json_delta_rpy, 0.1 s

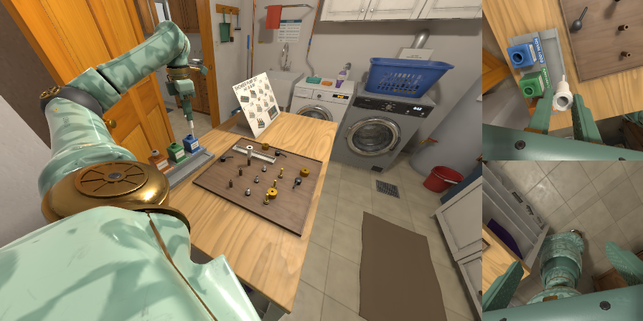R 432 -115 260, 0 0 -100, 0 -100 0, 110. L 288 624 254, 0 0 -100, -8 -100 0, 25. Base. Head 55 39. Camera 129 70 490, 45 63 -63, 82 -57 0

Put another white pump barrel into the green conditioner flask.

{"left": {"position": {"x": -13.3, "y": 16.6, "z": 0.5}, "rotation": {"roll": -0.1, "pitch": 0.2, "yaw": 0.0}, "grip": 0.20}}
